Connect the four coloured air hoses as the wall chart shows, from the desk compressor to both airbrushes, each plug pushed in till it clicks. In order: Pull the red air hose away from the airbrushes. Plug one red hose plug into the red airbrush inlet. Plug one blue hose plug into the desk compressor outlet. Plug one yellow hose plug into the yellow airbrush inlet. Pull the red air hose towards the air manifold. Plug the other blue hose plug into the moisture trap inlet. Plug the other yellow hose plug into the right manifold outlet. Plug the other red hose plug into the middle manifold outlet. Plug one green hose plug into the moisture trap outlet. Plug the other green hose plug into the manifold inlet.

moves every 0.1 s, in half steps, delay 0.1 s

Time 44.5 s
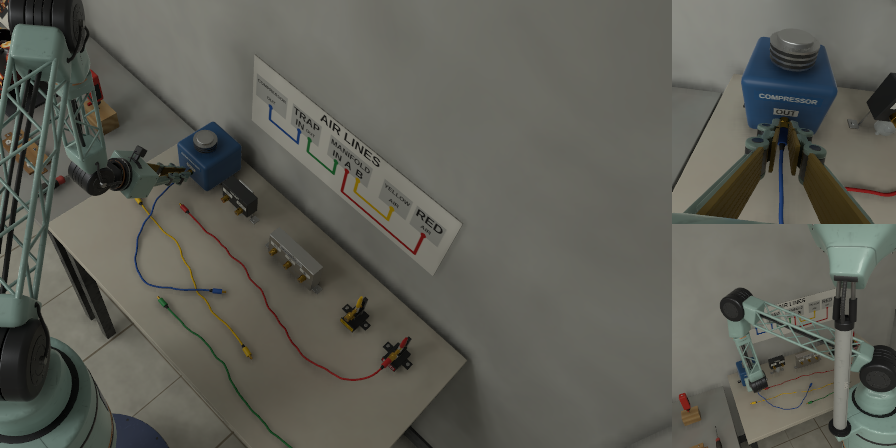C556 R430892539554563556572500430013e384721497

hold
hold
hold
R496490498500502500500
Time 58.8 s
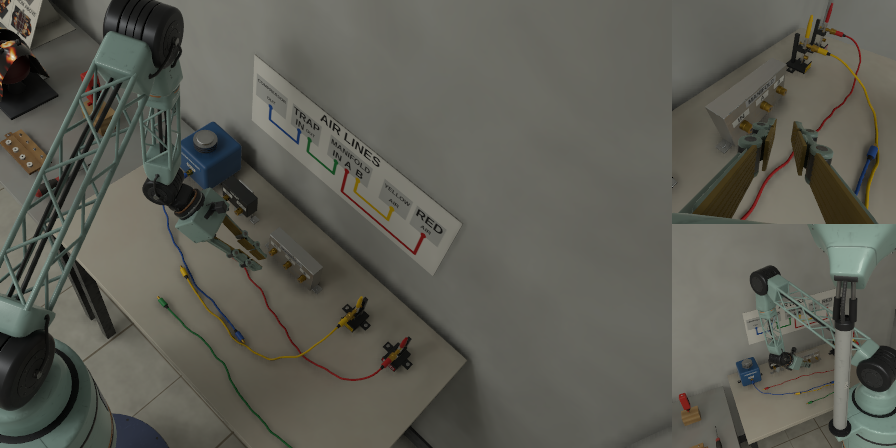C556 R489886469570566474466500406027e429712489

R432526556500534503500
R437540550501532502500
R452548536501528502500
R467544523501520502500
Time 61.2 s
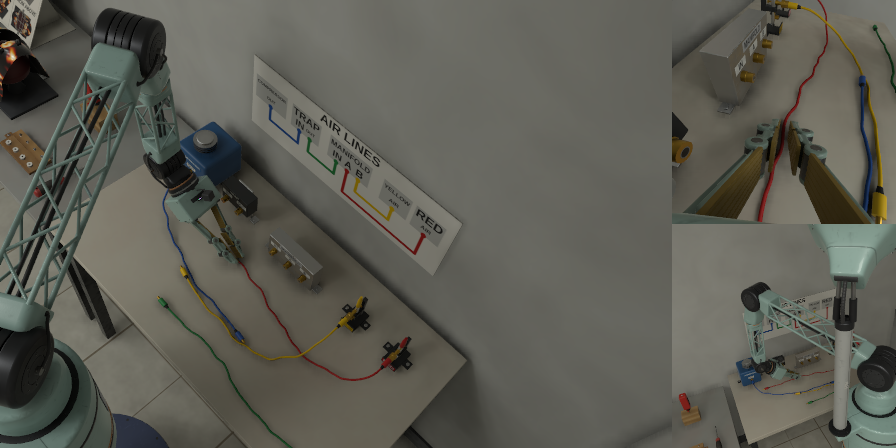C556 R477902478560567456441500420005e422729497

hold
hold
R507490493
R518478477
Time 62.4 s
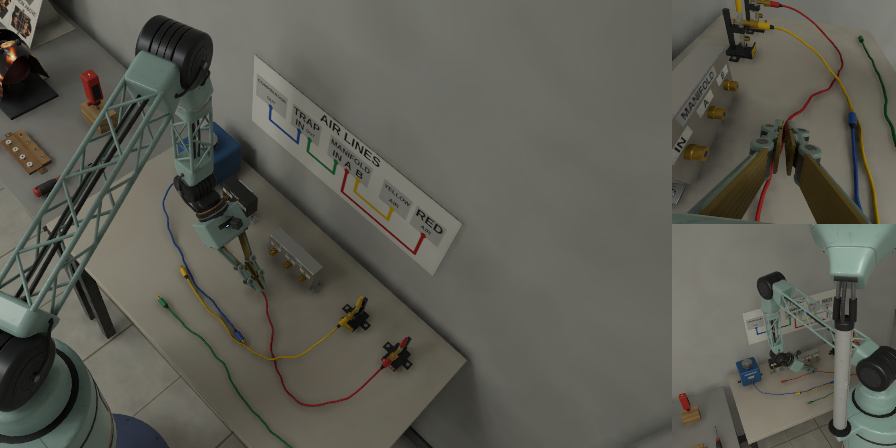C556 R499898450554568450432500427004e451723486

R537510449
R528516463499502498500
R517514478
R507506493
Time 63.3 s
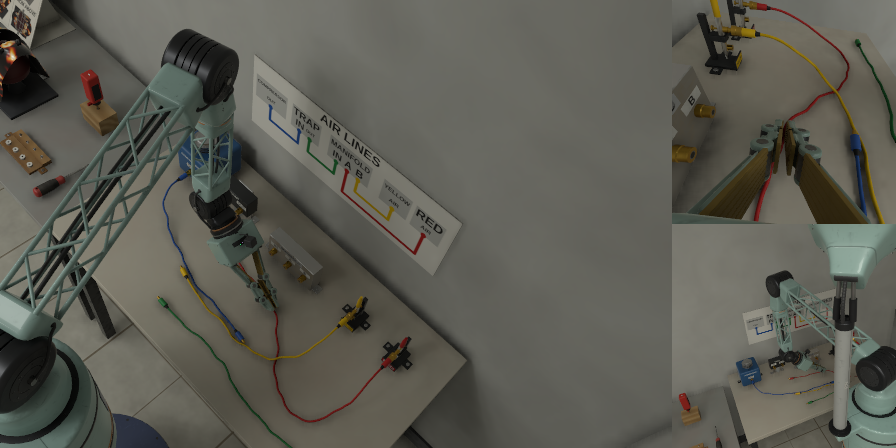C556 R506901441553567448430500429004e460726482

hold
hold
hold
R497488495
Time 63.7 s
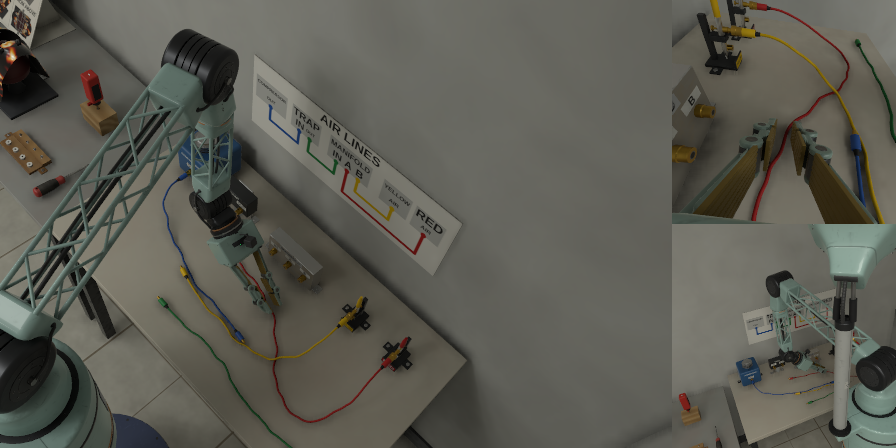C556 R506901441553567448430500429025e460726482

R493470487
R483466466
R473478441
R466494421500500500500
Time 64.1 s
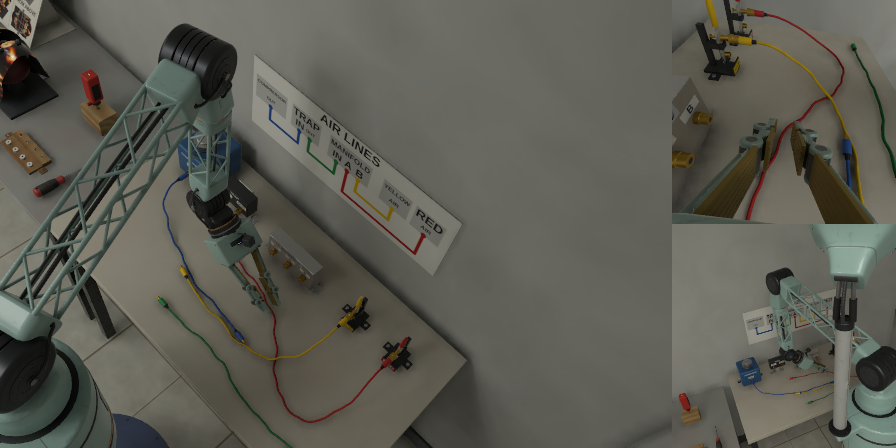C556 R503896436553567449430500428025e459720481

R464502418
R467506430
R476506449
R486502470
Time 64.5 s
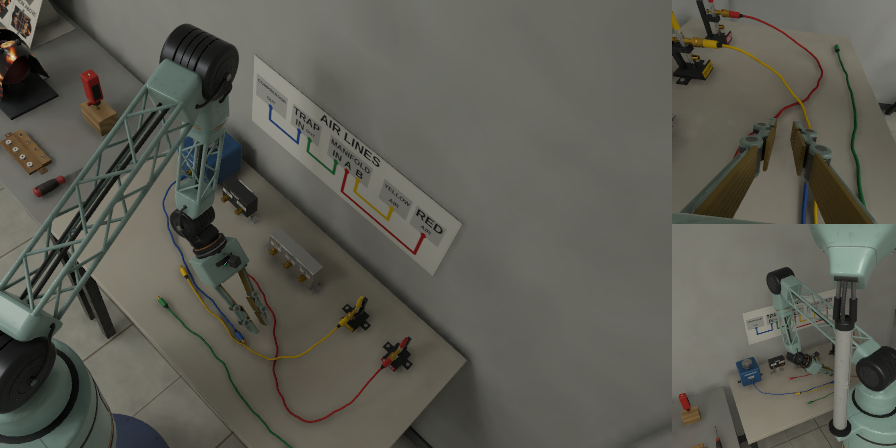C556 R496896421554568450431501428025e460723481

R493500487
R499500498
hold
hold
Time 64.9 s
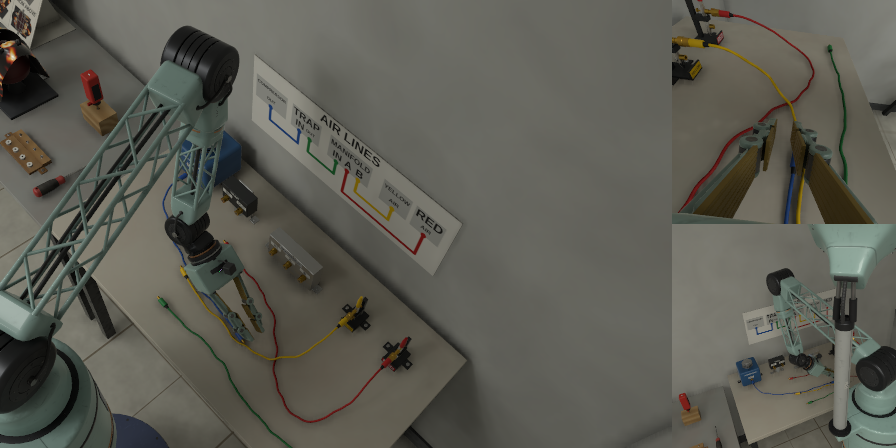C556 R495896418553567449430500428025e460723481

hold
R508510494
R517520490
R517522490
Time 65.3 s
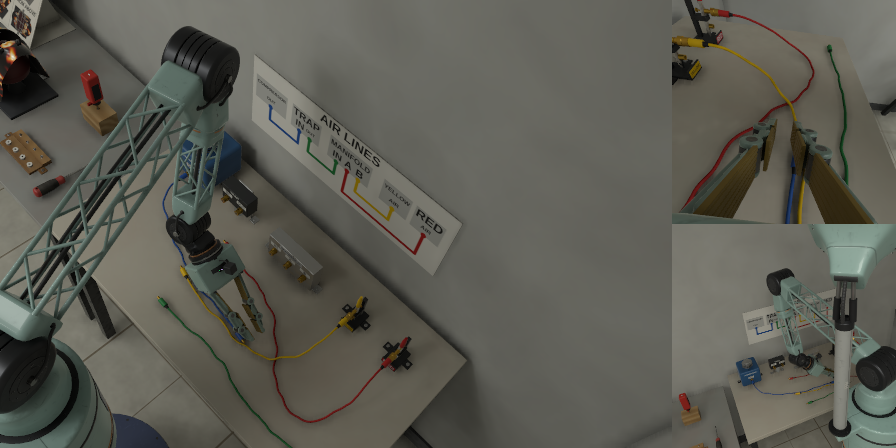C556 R496897417553567448430500428025e463725481

R509516496
R500514497
R499514496
R493508490
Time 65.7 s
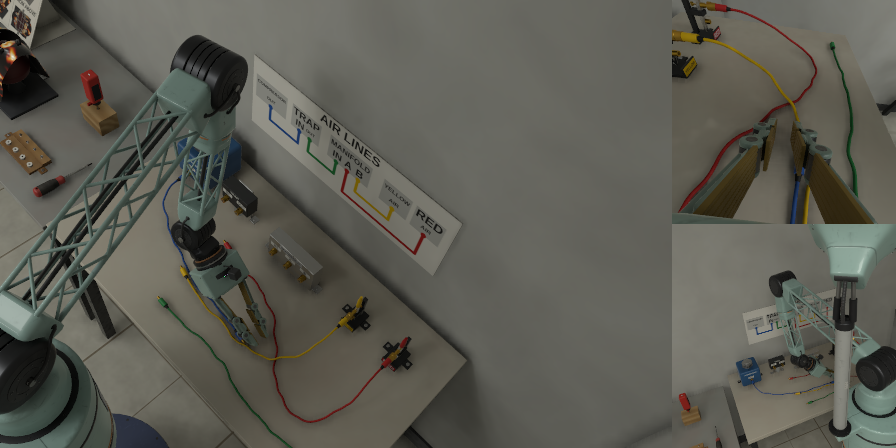C556 R498901416553567448430500429025e465729481

R487502489501500502500
R485500489
R486500488
R485500486
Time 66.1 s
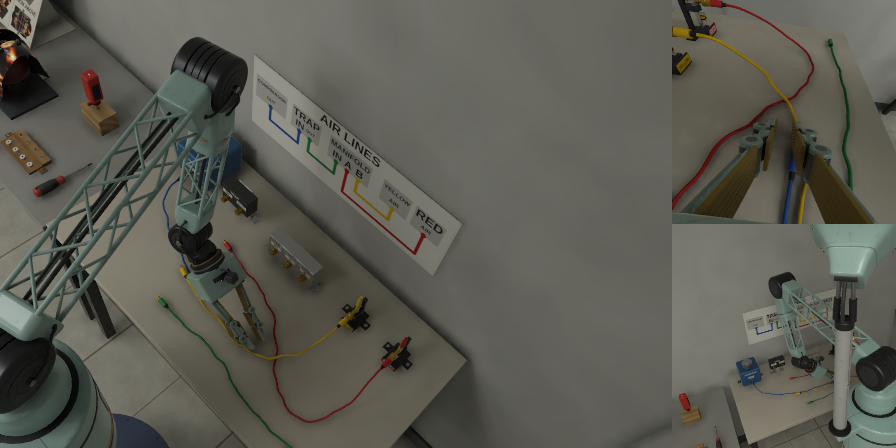C556 R495902414553568449430500428025e464730482

R485500489
R483500497
R481500508
R479500515
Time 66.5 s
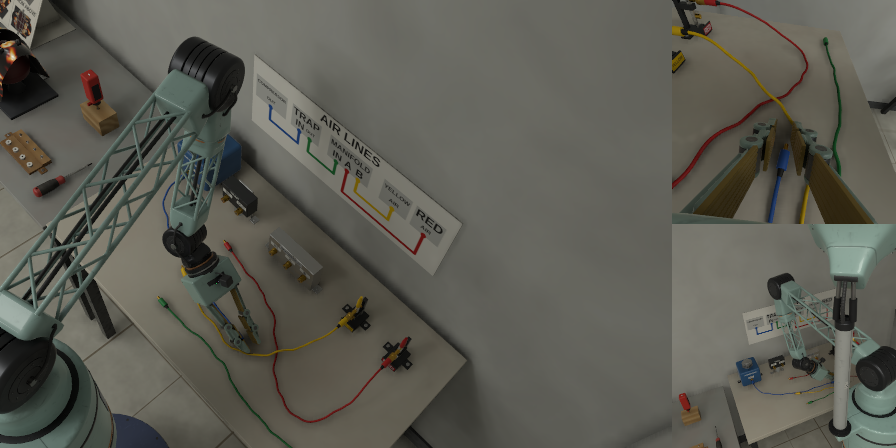C556 R492902413553568449430500428025e461730483

R478500521
R478500521
R481500518
R489500513
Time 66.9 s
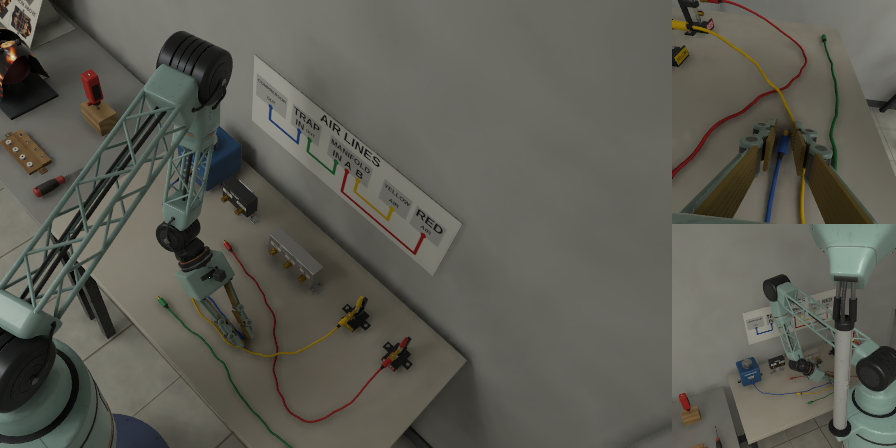C556 R487902417553568449430500428025e454730487

hold
R500500500
hold
hold
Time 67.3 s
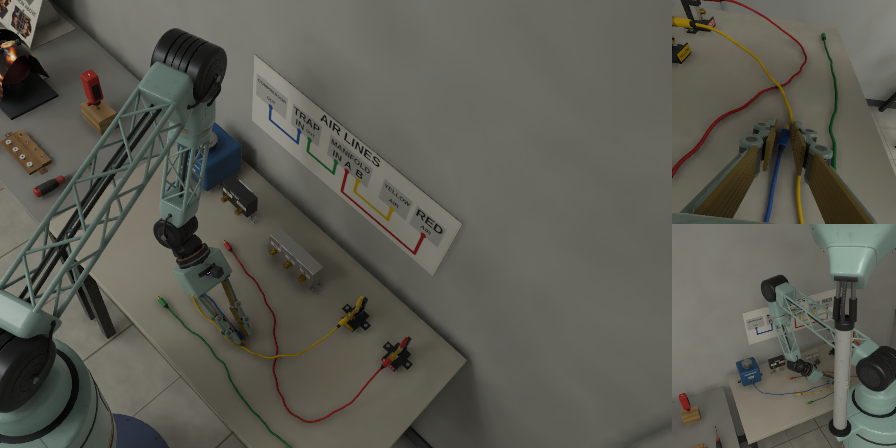C556 R486902418552568448430500429025e453730487

hold
R497500502
R492500506500500500475
hold
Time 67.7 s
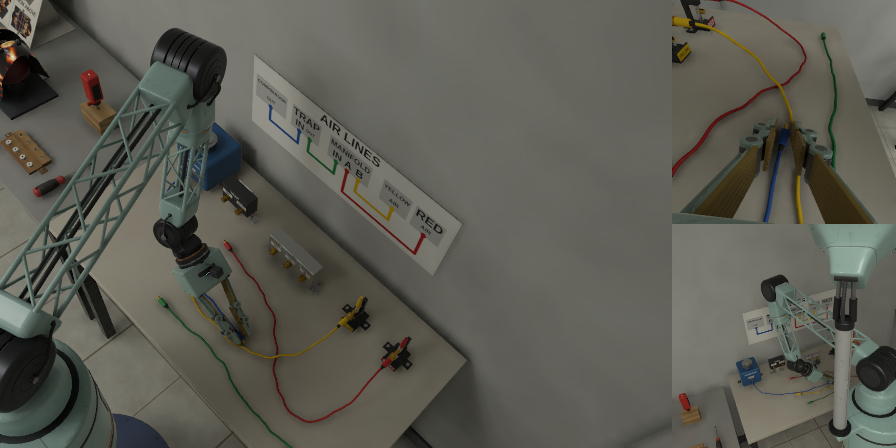C556 R486902418552568448430500429025e452730487

hold
hold
hold
hold
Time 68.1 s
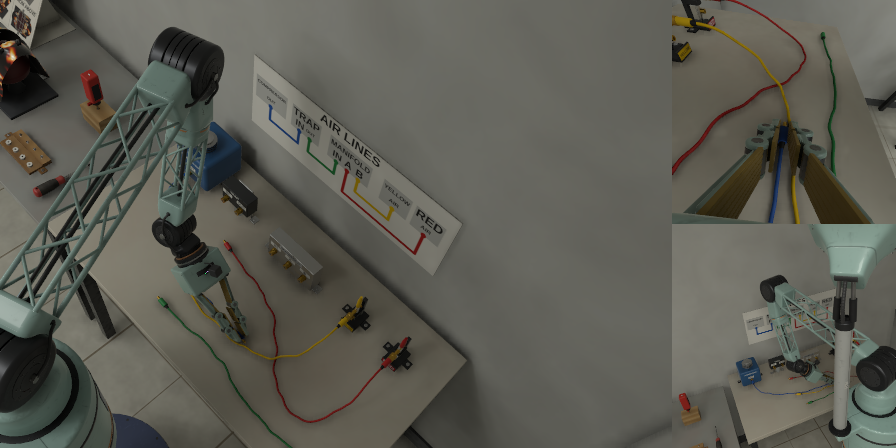C556 R485902418552568448430500429014e452730487

R500496503
R496480508500496500500
R490458514500492500500
R486434525500486500500
R483420534499480498500
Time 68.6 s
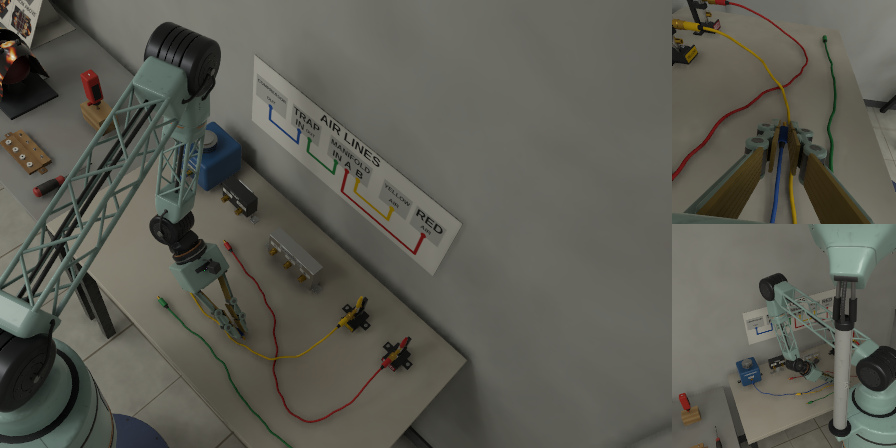C556 R484896421554568451433500426014e447721486

R482424550499474498500
R480438566498466497500
R482450574498462497500
R483456579498462497500
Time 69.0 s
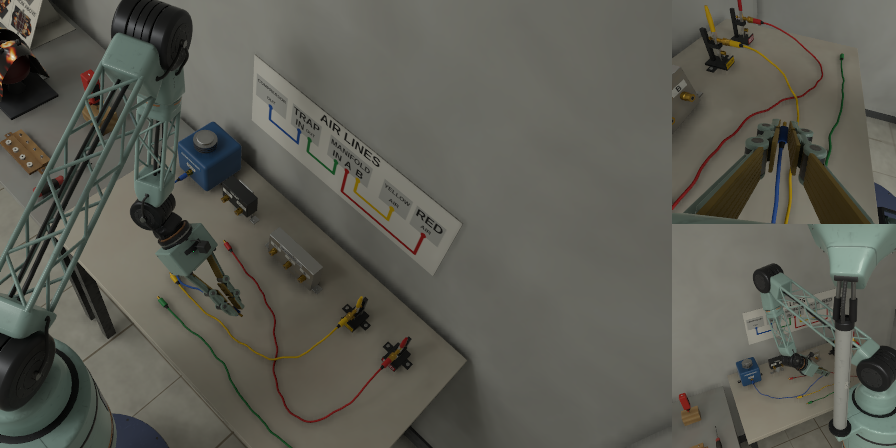C556 R480881432564568464451500413014e431706486

R481458577499460498500
R481458577502460499500
R481458577502460499500
R483460576502460499500
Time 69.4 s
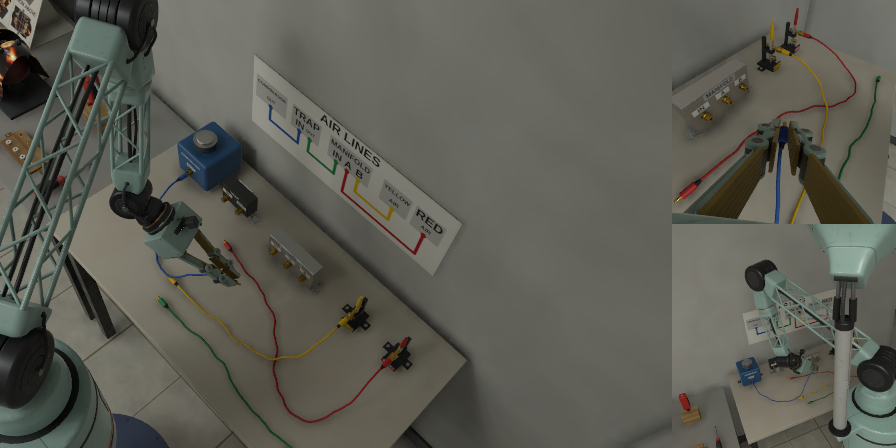C556 R476871449572568483477500403014e419697484

R483460576502460499500
R480460576502460499500
R479470577502460499500
R477482578502460499500
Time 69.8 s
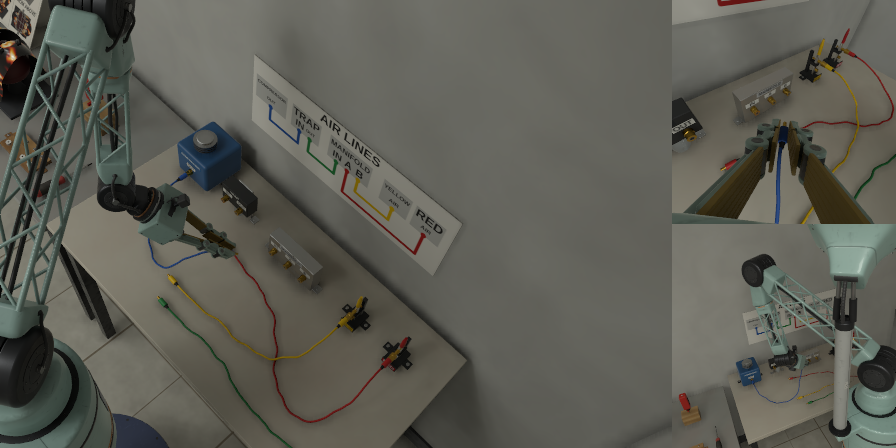C556 R472863465574567504506499400014e412689481

R475500575502460499500
R470512575503458500500
R468528572503458500500
R467538570501458502500
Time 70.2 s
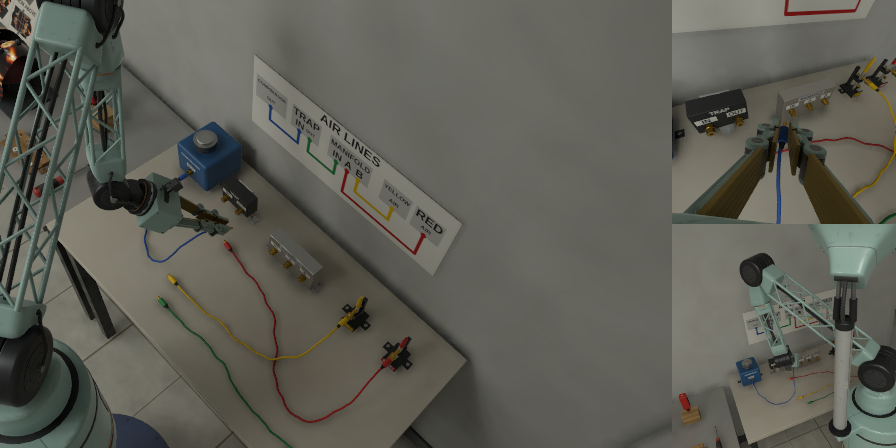C556 R466863481570567524533499406014e409692483

R465542572504458502500
R467542570502458503500
R472544567502460503500
R479546560502462503500
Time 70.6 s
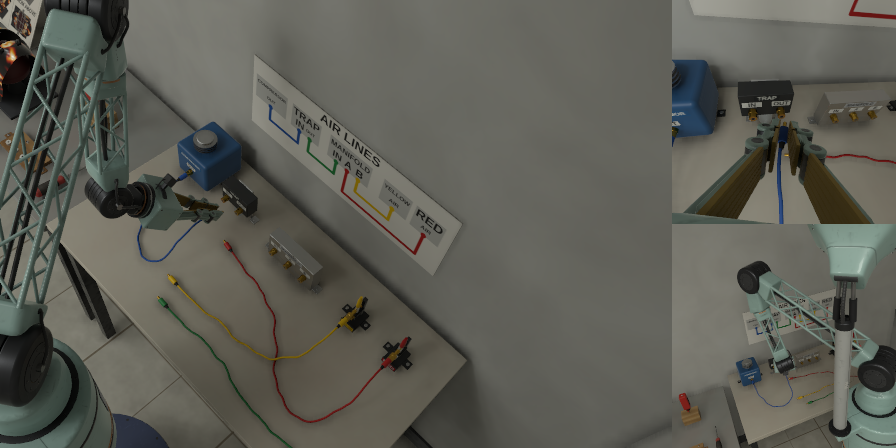C556 R458872496561567542558498419014e411702488

R490544544502468503500
R500540527502476503500
R504524512
hold
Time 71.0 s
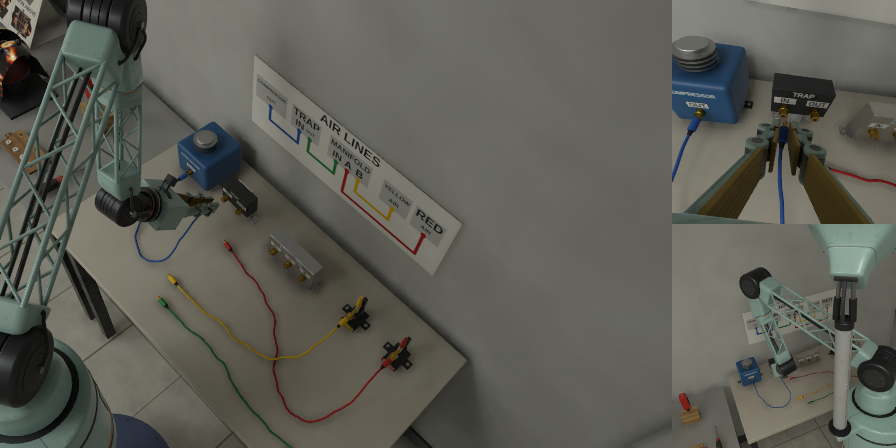C556 R456880504552567553572499431014e419710491

hold
hold
R503502500
hold
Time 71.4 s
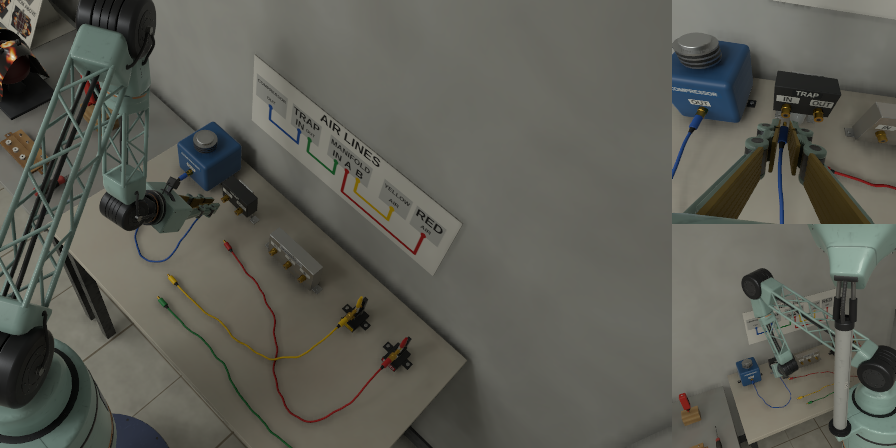C556 R457881505551567554573500432014e420710490

hold
hold
R501500502
hold
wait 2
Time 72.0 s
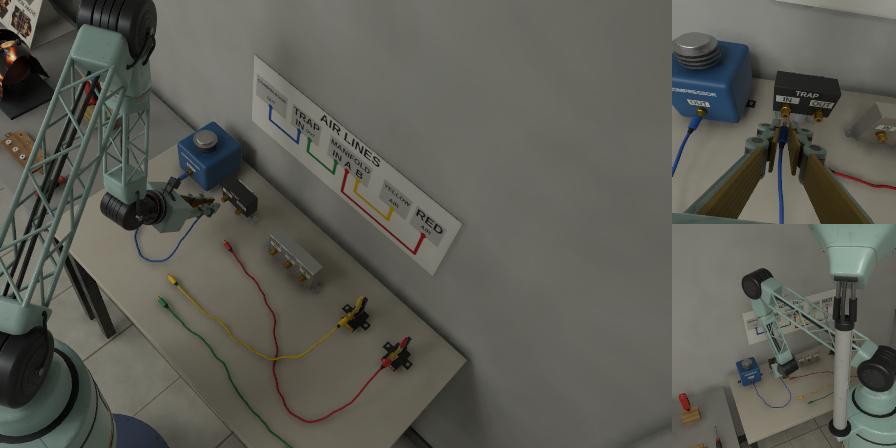C556 R457881505551567554573500431014e420710490

R506500505500494500500
R513500511498490501500
R514500512
R511498512
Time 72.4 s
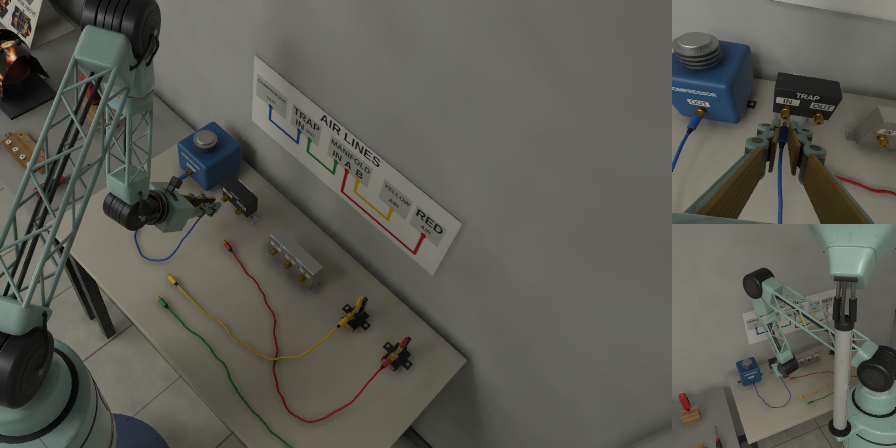C556 R459881506549567555575499434014e425709489

R511498512
R511500512502500499500
R512500513
R514500517503500498500
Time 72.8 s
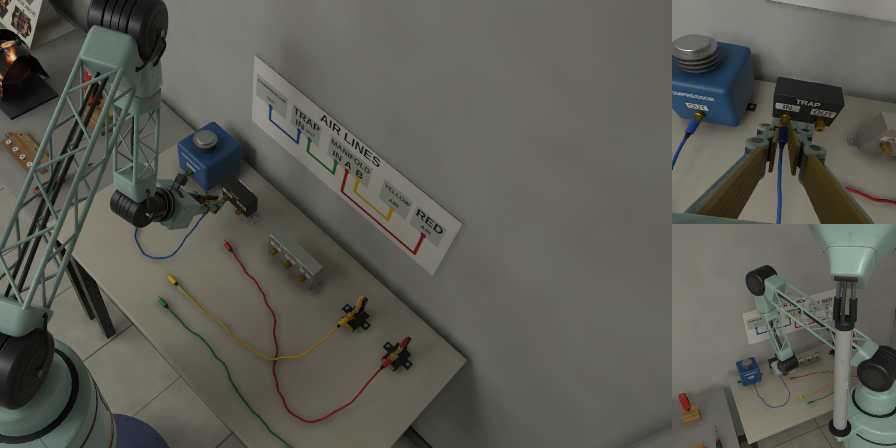C556 R460881508548568556576500435014e427709488

R516500518503500498500
R518500522505500497500
hold
hold
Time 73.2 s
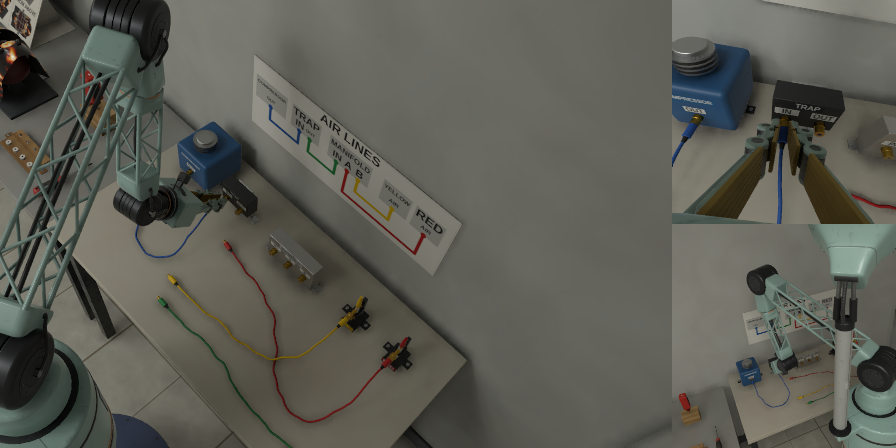C556 R461881509548568555576500435014e428708487

R506500508503500498500
R502500503502500499500
R500500500
R499500498500500500500
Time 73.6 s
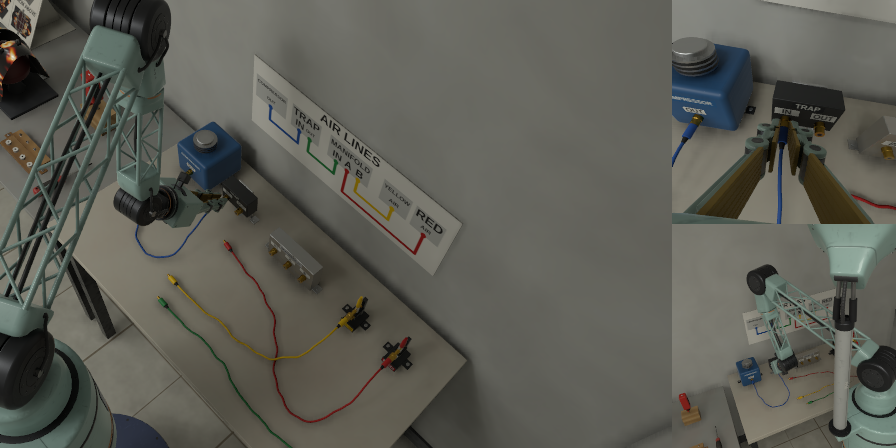C556 R461881509548568556576500435013e428708488

R498500497
hold
hold
R498500497500500500513
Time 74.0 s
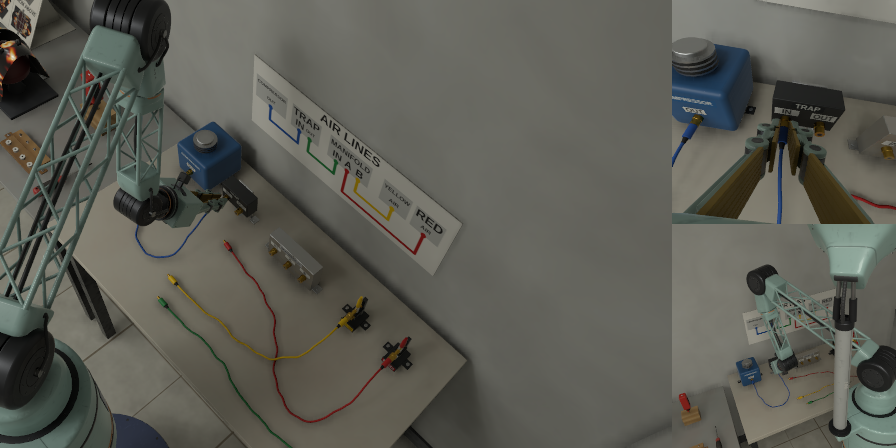C556 R461881509548568556576500435013e427708488

hold
hold
hold
hold
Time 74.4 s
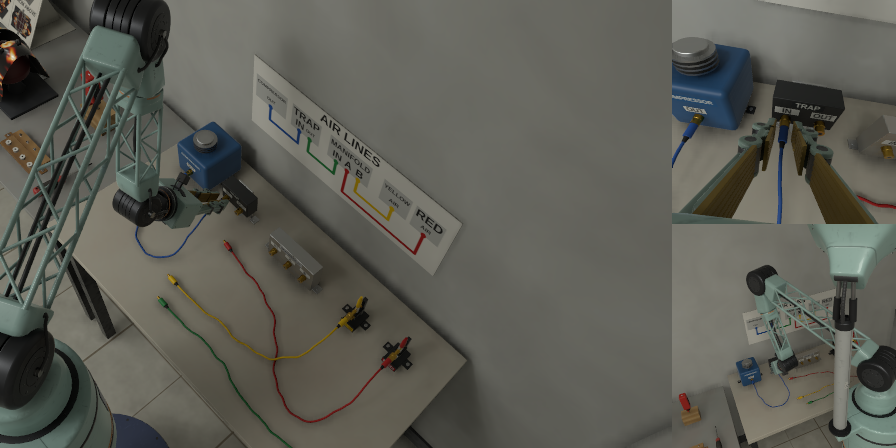C556 R461881509548568556576500435027e427708488

hold
R496490498500496500500
R490472490500492500500
R484462477500482500503
R480466462498472501500
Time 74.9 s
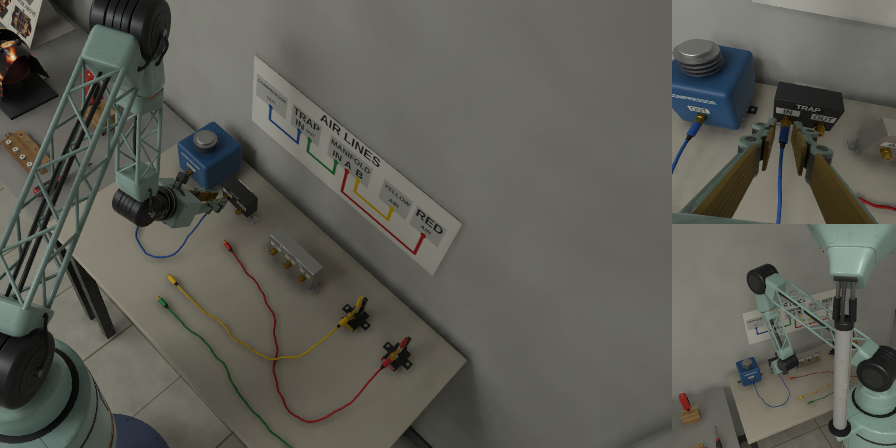C556 R460877508546568558578500438027e429704485

R480482455497466502500
R481502450496462505500
R482514451496460508500
R486516456494458512500
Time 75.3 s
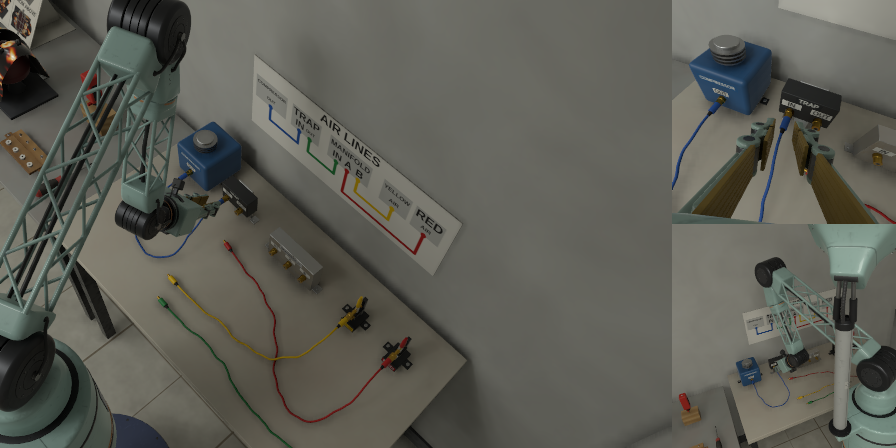C556 R455874498531570564591498458030e446704479

R485514459495458513500
R487512460499458516500
R488516459503458515500
R487514455508456511500
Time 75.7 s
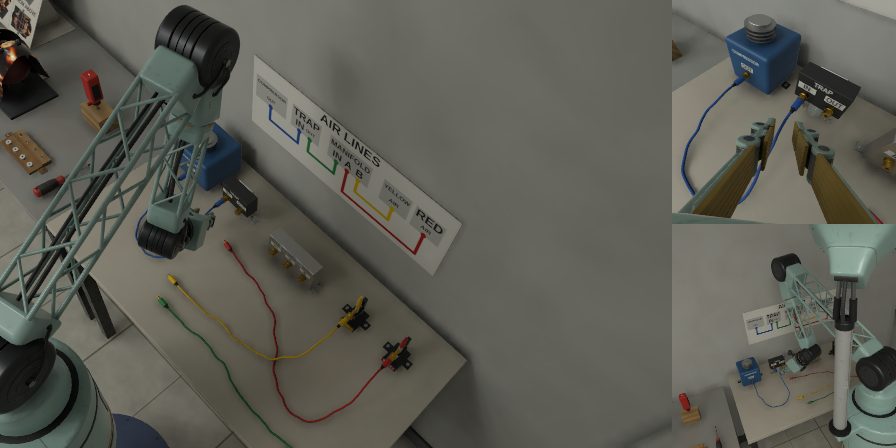C556 R452877490509573567599503484030e471705467

R484514450510456507500
R482518444510456503500
R480520438509458499500
R481522435508458497500
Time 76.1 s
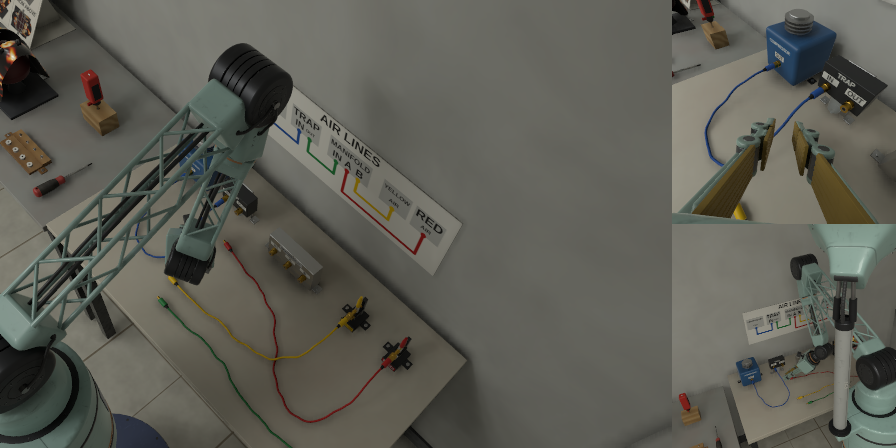C556 R449880479488570571599504513030e494715453

R479522436505458497500
R480520438502456499500
R481520440500456500500
R484520440500456503500
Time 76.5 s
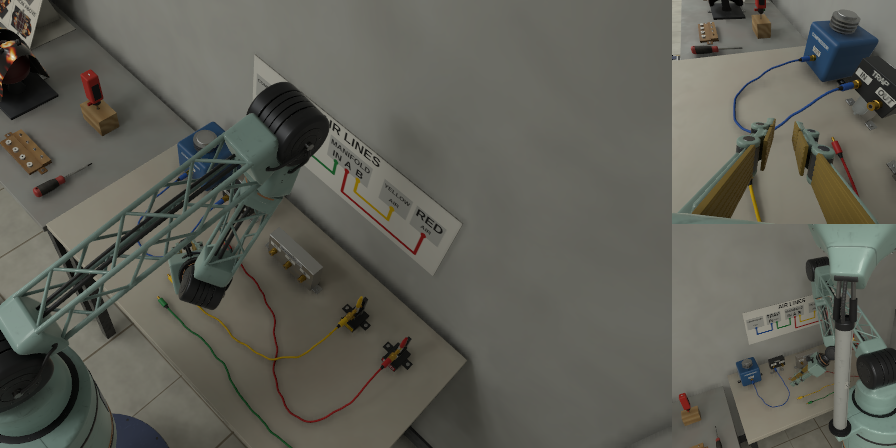C556 R445884466471568567591499541030e509720440

R484526443498458504500
R486536449497460502500
R487544460496466501500
R490546473496474501500
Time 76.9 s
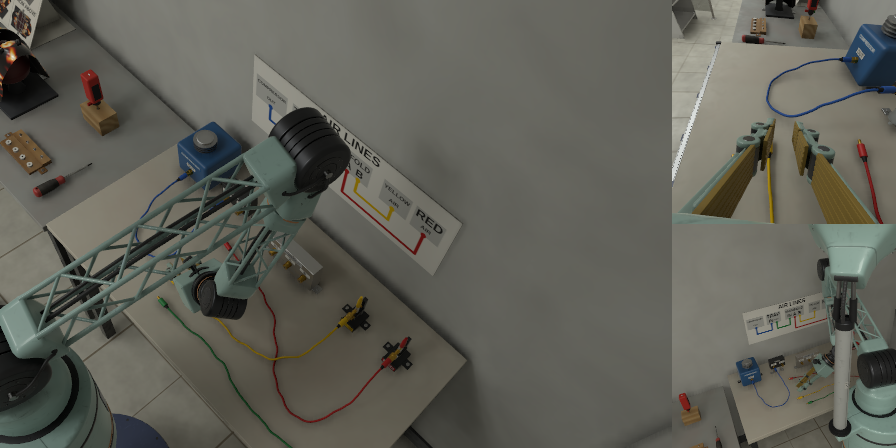C556 R441890455453568557577499564030e517724431

R494536485496482501500
R500518493497492500500
hold
hold
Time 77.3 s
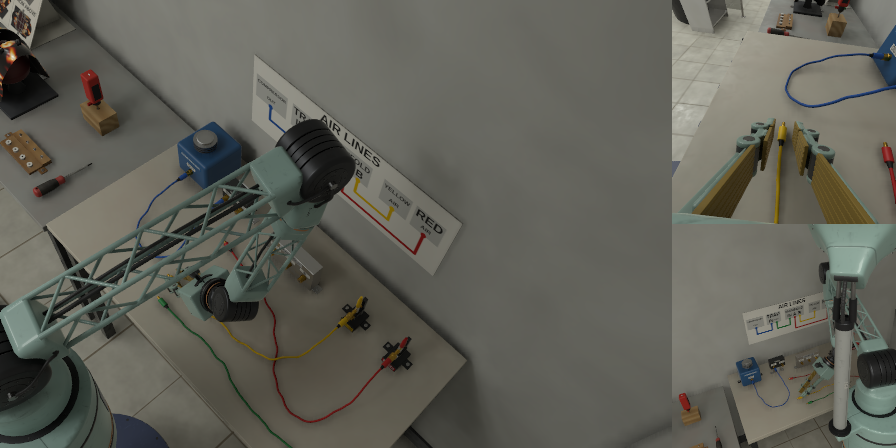C556 R440896452448568551570500572030e519728431

hold
hold
hold
R497500500
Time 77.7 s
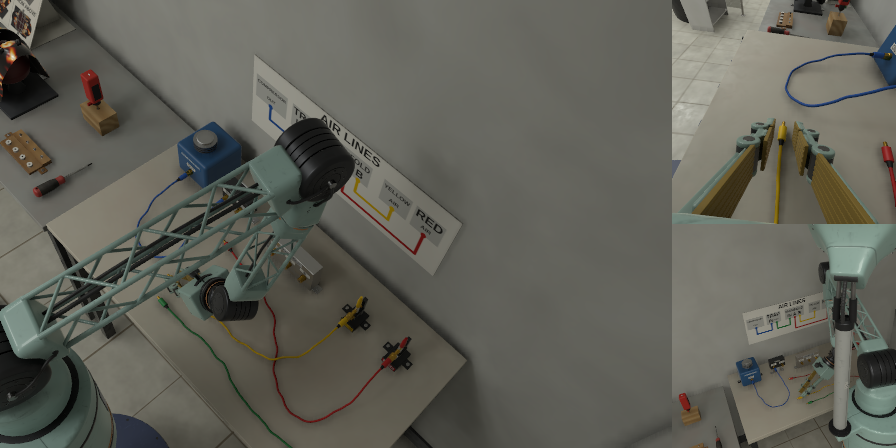C556 R441896452448569551570500571030e518727432

hold
hold
hold
R492508506
R487518512
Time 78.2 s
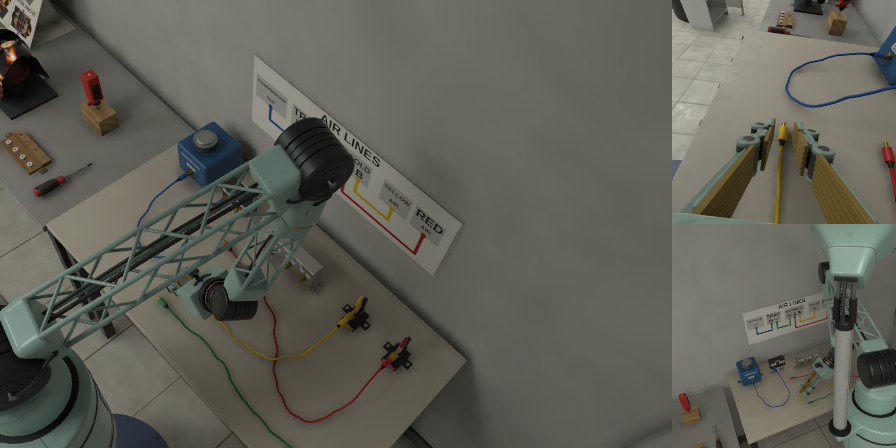C556 R440896452448569551570500571030e518728433

R488520514
R493516507
R497514502
R498514501
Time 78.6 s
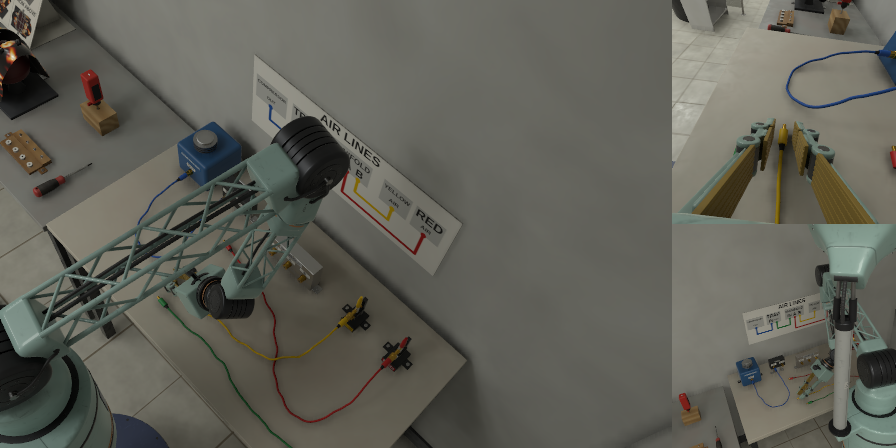C556 R438900454448569551570500572030e517733437

R498508501
R500502500500500500500
R500500500
R500500500500500500470
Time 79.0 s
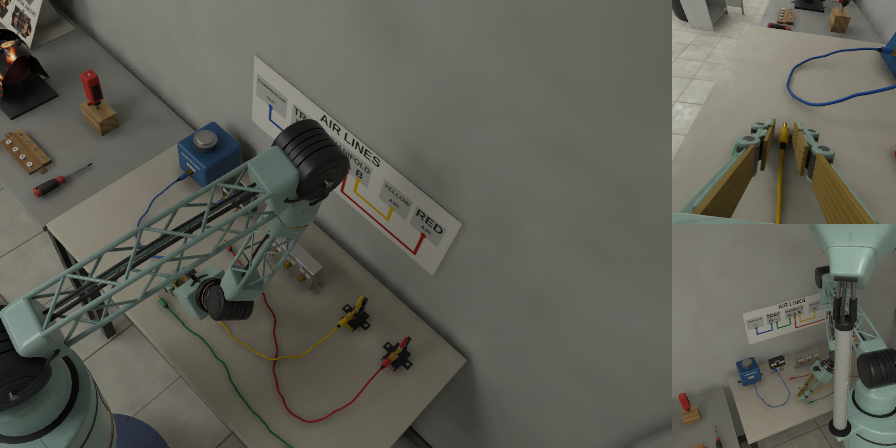C556 R438902454448568551570500572030e517734437

hold
hold
hold
hold
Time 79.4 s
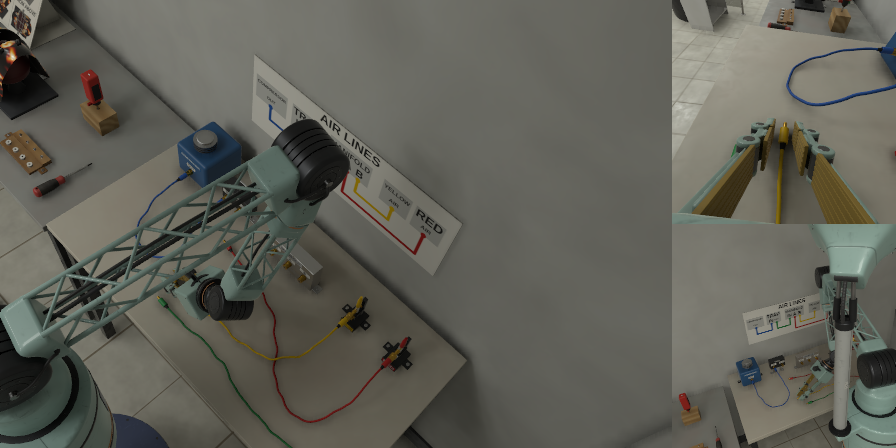C556 R438902454448568551570500572025e517734437

hold
hold
hold
R502496499
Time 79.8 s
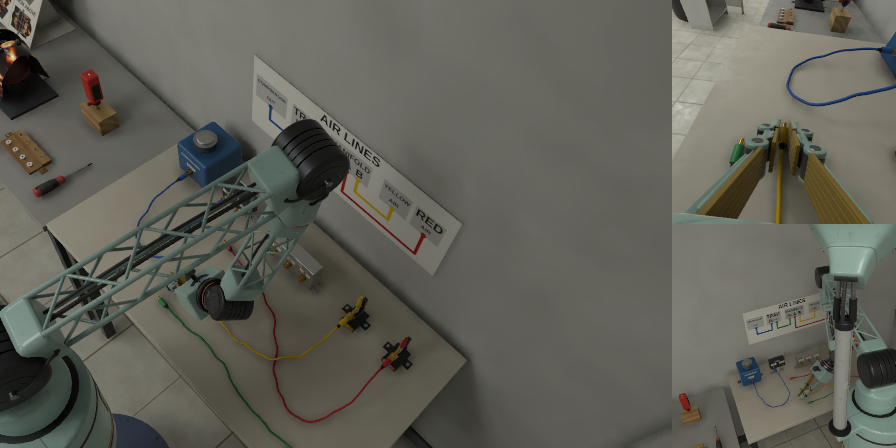C556 R438902454448568551570500572013e517734437

R505478497500506500500
R511460492500514500500
R527454490500524500500
R546460492500532500500
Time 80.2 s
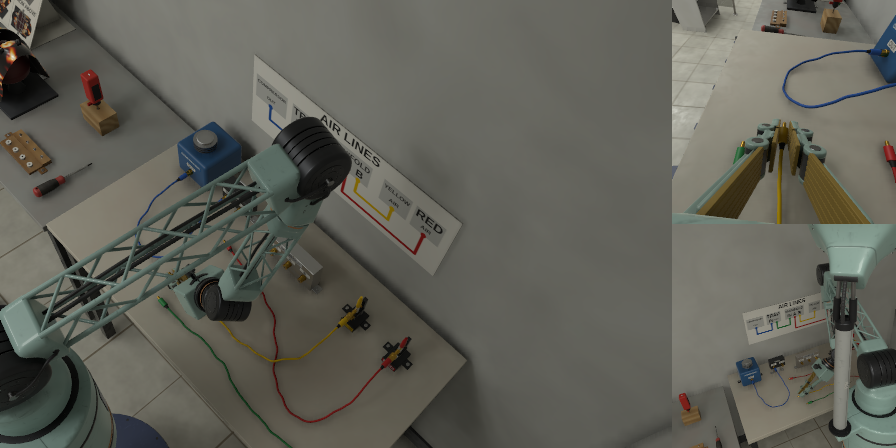C556 R440895453454569555577500564013e518728432

R563476495501536502500
R571490496501540502500
R575498495503540500500
R575498495502540499500
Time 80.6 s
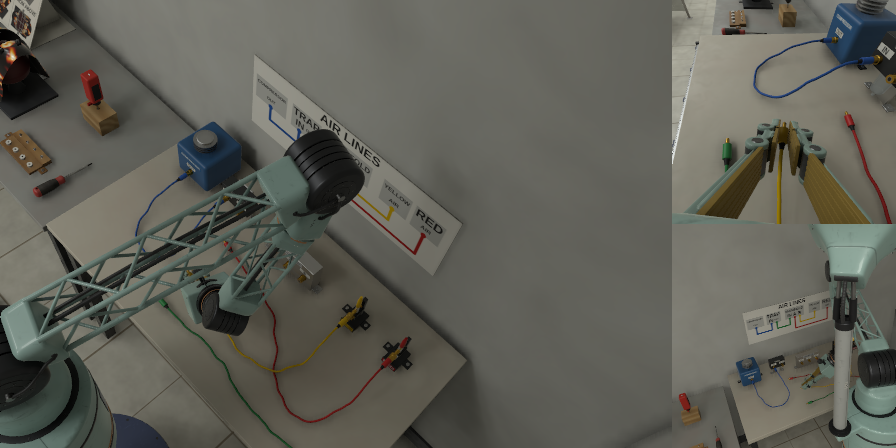C556 R455891452469569566591501541013e524727421

R574498497500542497500
R575500498499542498500
R574500497499542498500
R575500495502542499500
